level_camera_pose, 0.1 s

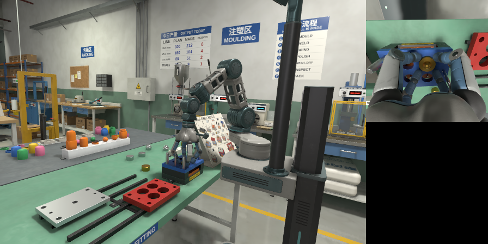R 27 318 917, -2 100 -3, -98 -3 -20, 46, tips 0 -33 156, 33 0 157, 0 33 157, -33 0 157. Base. Camera 1207, 1 15 99, 100 -5 0
R507580479498600497402497480046t500500500i500500500m500500500r500500500 B500500500

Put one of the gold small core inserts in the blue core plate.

R507577479498600497402497480046r499500500
